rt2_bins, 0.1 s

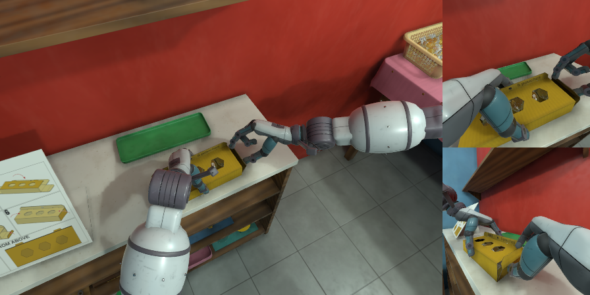R 805 -81 58, 14 74 -66, 81 30 50, 27, tips 21 25 153, 22 91 154, 9 54 93. L 812 76 40, 0 -35 -94, -100 9 -3, 102, tips 21 0 153, 30 -129 153, 6 -116 154. Base. Camera 397 222 782, 51 -29 -81, -51 -86 -1

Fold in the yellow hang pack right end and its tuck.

0 128 127 126 127 129 133 199 128 128 128 128 128 128 128 128 128 128 128 128 128 128 128 69 128 128 128 128 128 128 128 128 128 128 128 128
